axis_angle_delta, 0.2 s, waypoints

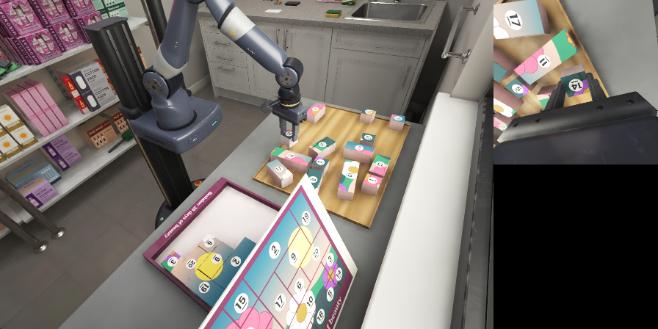R 510 109 82, 1 0 -100, -97 25 -1, 42. Base. Camera 843 -542 653, -46 55 -69, 82 56 -10

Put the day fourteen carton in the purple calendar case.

position: -0.4 -2.8 1.8; rotation: -0.02 0.03 -1.00 3.1; gripper: 3.2
base: 0.0 0.0 0.0
